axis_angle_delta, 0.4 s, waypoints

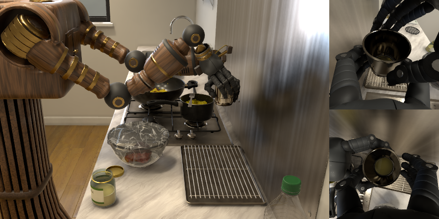R 726 -102 272, 53 15 -84, 26 -97 -1, 84, tips 0 -53 145, 23 48 147, 0 49 147, -23 48 146. L 731 -96 242, 6 -93 -37, -100 -6 0, 63, tips 0 42 145, 23 -36 147, 0 -39 146, -23 -38 147. Camera 496 -1295 647, 1 93 -36, 100 -1 1

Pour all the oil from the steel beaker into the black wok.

right position: -1.4 -0.4 2.2; gripper: 8.8; thumb: 0.0 -0.1 0.0; index: 0.0 0.4 0.0; middle: 0.0 0.4 0.0; ring: 0.0 0.4 0.0
left position: 0.0 0.0 0.0; gripper: 4.8; thumb: 0.0 -3.5 -1.0; index: 0.0 2.0 -0.4; middle: 0.0 2.2 -0.4; ring: 0.0 2.2 -0.4
